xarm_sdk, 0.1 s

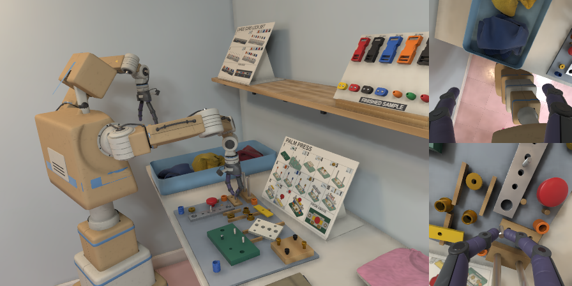R 471 -318 837, 1 0 -100, 4 100 0, 5, tips 0 -10 145, 0 12 146. L 377 161 1132, 0 0 -100, 0 -100 0, 126, tips 0 75 146, 0 -74 147. Base. Camera -433 -1287 1497, 61 73 -30, 74 -67 -10
right.set_servo_cartesian([470.9, -318.1, 837.1, -179.9, 0.3, 177.8])
right.set_gripper_position(36)
right.move_thumb(0.0, -10.0, 145.5)
right.move_index(0.0, 12.0, 146.0)
left.set_servo_cartesian([377.0, 161.2, 1132.1, -180.0, 0.2, 0.0])
left.set_gripper_position(850)
left.move_thumb(0.0, 74.6, 146.0)
left.move_index(0.0, -74.0, 146.6)
base.move(0.0, 0.0, 0.0)

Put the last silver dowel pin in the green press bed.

right.set_servo_cartesian([430.4, -353.5, 845.4, -180.0, 0.3, 177.3])
right.set_gripper_position(0)
right.move_thumb(0.0, -1.0, 141.5)
right.move_index(0.0, -2.0, 140.0)
left.set_servo_cartesian([376.6, 160.0, 1132.4, -180.0, 0.1, 0.0])
base.move(0.0, 0.1, 0.0)
